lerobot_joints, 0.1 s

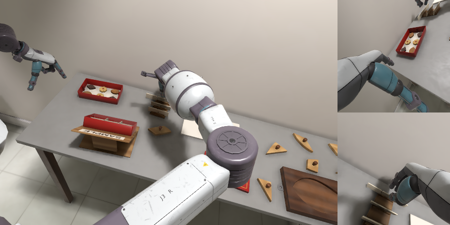R joints 135 26 -106 84 68 -50 54, 929 7 84, 6 2 -100, 95 29 6, 12, tips 21 42 153, 34 74 155, 9 74 154. L joints 35 98 -6 115 86 -48 15, 638 496 80, -7 2 -100, -97 22 7, 105, tips 70 38 134, 34 -130 154, 8 -44 91. Torso joints 289. Base. Camera 192 -356 802, 64 27 -72, 52 -84 14
{"right_j1.pos": 135.1, "right_j2.pos": 26.0, "right_j3.pos": -106.4, "right_j4.pos": 84.0, "right_j5.pos": 67.7, "right_j6.pos": -49.8, "right_j7.pos": 53.6, "right_grip.pos": 10, "right_thumb_x.pos": 21.1, "right_thumb_y.pos": 41.7, "right_thumb_z.pos": 152.9, "right_index_x.pos": 33.8, "right_index_y.pos": 74.4, "right_index_z.pos": 154.6, "right_middle_x.pos": 9.2, "right_middle_y.pos": 74.5, "right_middle_z.pos": 154.2, "left_j1.pos": 35.3, "left_j2.pos": 98.3, "left_j3.pos": -6.4, "left_j4.pos": 115.1, "left_j5.pos": 86.3, "left_j6.pos": -48.2, "left_j7.pos": 15.0, "left_grip.pos": 88, "left_thumb_x.pos": 69.9, "left_thumb_y.pos": 38.2, "left_thumb_z.pos": 133.6, "left_index_x.pos": 33.5, "left_index_y.pos": -129.7, "left_index_z.pos": 153.7, "left_middle_x.pos": 7.9, "left_middle_y.pos": -44.4, "left_middle_z.pos": 90.5, "t1.pos": 289.1, "forward.pos": 0.0, "left.pos": 0.0, "turn_left.pos": 0.0}

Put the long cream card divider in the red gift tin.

{"right_j1.pos": 135.1, "right_j2.pos": 26.1, "right_j3.pos": -106.4, "right_j4.pos": 83.8, "right_j5.pos": 67.7, "right_j6.pos": -49.9, "right_j7.pos": 53.4, "right_grip.pos": 11, "right_thumb_x.pos": 21.2, "right_thumb_y.pos": 41.4, "right_thumb_z.pos": 153.0, "right_index_x.pos": 33.8, "right_index_y.pos": 74.5, "right_index_z.pos": 154.6, "right_middle_x.pos": 9.2, "right_middle_y.pos": 74.6, "right_middle_z.pos": 154.2, "left_j1.pos": 35.2, "left_j2.pos": 98.3, "left_j3.pos": -6.3, "left_j4.pos": 115.1, "left_j5.pos": 86.3, "left_j6.pos": -48.3, "left_j7.pos": 15.0, "left_grip.pos": 88, "left_thumb_x.pos": 69.9, "left_thumb_y.pos": 39.2, "left_thumb_z.pos": 133.0, "left_index_x.pos": 33.0, "left_index_y.pos": -129.6, "left_index_z.pos": 153.6, "left_middle_x.pos": 7.9, "left_middle_y.pos": -44.4, "left_middle_z.pos": 90.4, "t1.pos": 289.1, "forward.pos": 0.0, "left.pos": 0.2, "turn_left.pos": 0.0}
